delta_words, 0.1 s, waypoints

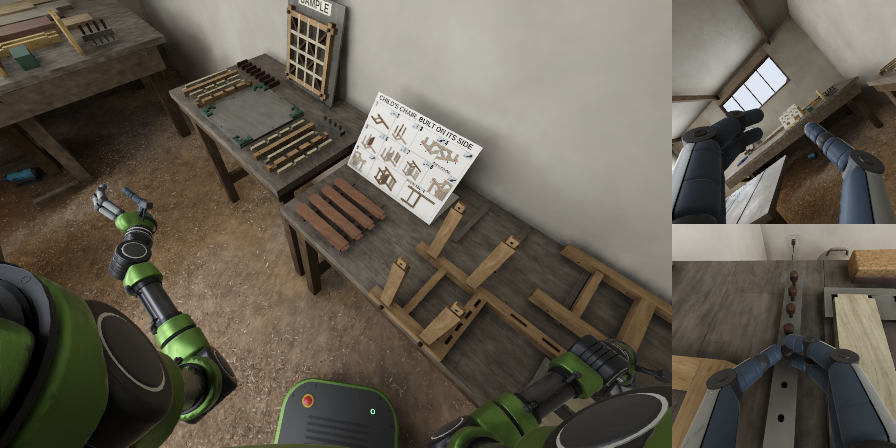R 704 780 57, 59 68 -44, -60 0 -80, 3, tips 0 -10 144, 12 10 146, -12 11 146. L -608 585 515, -63 -30 71, 35 71 61, 45, tips 0 32 146, 12 -30 146, -12 -31 146. Base. Head 8 55. Camera 1630, 0 82 57, 100 0 0

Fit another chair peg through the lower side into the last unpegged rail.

R right 2 up 5 near 1 tipnear 2 tipright 2 close 3t500507497i500494498m500492497 L left 1 tipaway 0 close 1i500500500m500500500 B500500500 E499500
